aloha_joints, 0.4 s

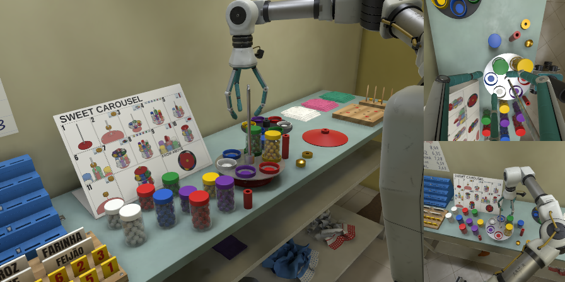R joints 119 43 -113 73 -72 88 54, 634 -262 188, 0 0 -100, -88 47 0, 65, tips 0 -38 199, 33 20 199, -34 20 200. Torso joints 287. Base. Camera -36 434 527, 70 -58 -41, -66 -75 -6
[2.070, 0.758, -1.980, 1.282, -1.262, 1.541, 0.945, 0.37, 0.000, -0.038, 0.199, 0.033, 0.020, 0.199, -0.034, 0.020, 0.200, 0.287, 0.000, 0.000, 0.000]

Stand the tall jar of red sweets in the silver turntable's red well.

[1.981, 0.479, -1.945, 0.990, -1.220, 1.545, 0.939, 0.37, 0.000, -0.039, 0.200, 0.033, 0.019, 0.199, -0.034, 0.020, 0.200, 0.287, 0.000, 0.000, -0.001]
